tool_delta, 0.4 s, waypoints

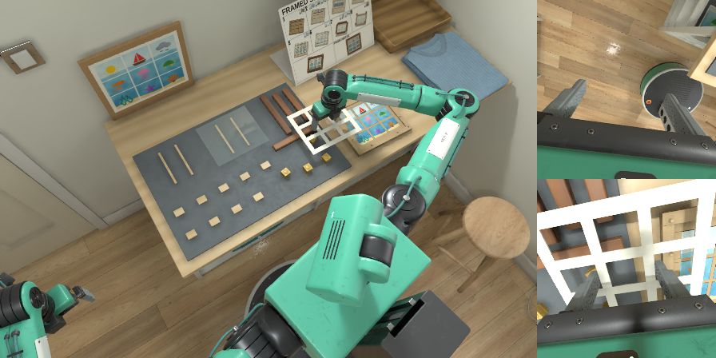R 237 1116 749, 0 100 0, 86 0 50, 77. L -438 922 74, 0 100 0, 74 0 67, 110. Base. Camera 1188, 3 91 42, 100 -3 0

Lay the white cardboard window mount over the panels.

R463644503500500501497 L500500500500500500500 B500500500
